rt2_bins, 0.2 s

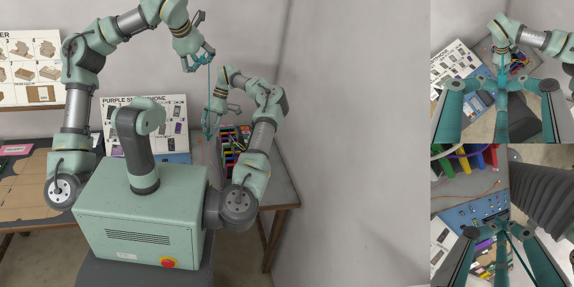R 505 -85 286, -45 21 -87, -76 41 50, 0, tips 0 -8 147, 5 2 149, -7 3 148. L 452 -59 605, 45 -23 -86, 0 -97 25, 12, tips 0 16 133, 14 -9 133, -9 -5 130. Base. Camera -379 -205 1002, 75 8 -66, 12 -99 2

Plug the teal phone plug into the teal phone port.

0 128 128 128 128 128 128 255 128 129 128 128 128 128 129 128 128 128 128 128 128 128 128 255 128 128 128 128 128 128 128 128 128 129 126 136
